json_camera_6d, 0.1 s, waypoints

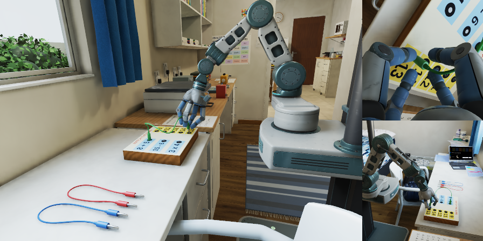R 29 12 952, -30 94 13, -89 -33 32, 33, tips 0 -26 158, 25 0 158, 0 26 158, -26 0 158. Base. Camera 1140, -5 -95 -30
{"arm": {"position": [0.029, 0.012, 0.952], "rotation": [-0.348, 0.015, -0.937, -0.887, -0.329, 0.324], "gripper": 0.033, "thumb": [0.000, -0.026, 0.158], "index": [0.025, 0.000, 0.158], "middle": [0.000, 0.026, 0.158], "ring": [-0.026, 0.000, 0.158]}, "base": [0.000, 0.000, 0.000]}

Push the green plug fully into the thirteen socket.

{"arm": {"position": [0.031, 0.011, 0.948], "rotation": [-0.340, 0.073, -0.937, -0.885, -0.361, 0.293], "gripper": 0.015, "thumb": [0.000, -0.016, 0.155], "index": [0.013, 0.000, 0.155], "middle": [0.000, 0.014, 0.155], "ring": [-0.014, 0.000, 0.155]}, "base": [0.000, 0.000, 0.000]}
